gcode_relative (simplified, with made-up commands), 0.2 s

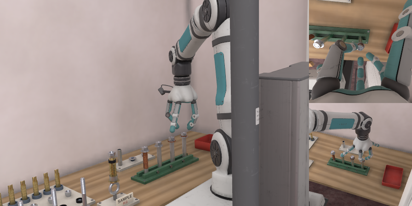R 425 -256 960, 0 0 -100, -81 -59 0, 32, tips 0 -24 147, 113 -36 129, 14 20 146, -14 19 147, -113 -37 129. Camera -417 850 1337, 65 -73 -20, -76 -65 -5

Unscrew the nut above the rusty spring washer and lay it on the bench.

G91 G1 X-0.1 Y0.4 Z-2.9 A0.0 B0.0 C0.0 S32.0
